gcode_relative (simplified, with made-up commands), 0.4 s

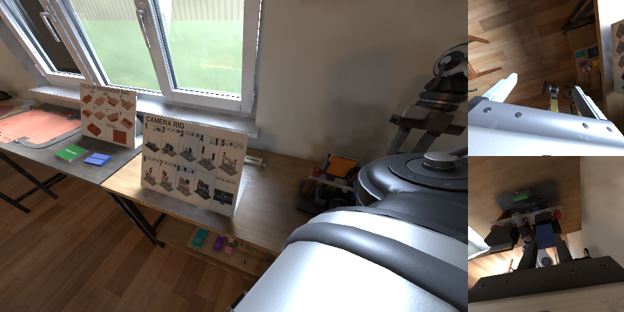R 57 -590 272, -11 23 -97, -90 -43 1, 33. L 391 281 337, 15 0 -99, 0 -100 0, 110. Base. Head -40 41. Camera 104 -54 539, 58 -48 -66, -64 -76 0

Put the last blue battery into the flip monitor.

T1 G91 G1 X0.0 Y0.1 Z-4.1 A0.0 B0.0 C0.0 S28.5
